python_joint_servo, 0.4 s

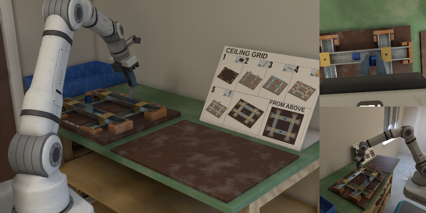R joints -36 29 85 -14 49 38, 608 348 984, 36 3 -93, 11 -99 1, 14. Torso joints 407. Camera -336 -1066 1471, 57 75 -33, 79 -61 -3
arm.servo_j([-0.629, 0.505, 1.488, -0.250, 0.848, 0.658])
arm.gripper.move(0.014)
torso.move(0.407)

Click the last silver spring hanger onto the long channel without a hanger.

arm.servo_j([-0.714, 0.602, 1.352, -0.271, 0.897, 0.745])
arm.gripper.move(0.000)
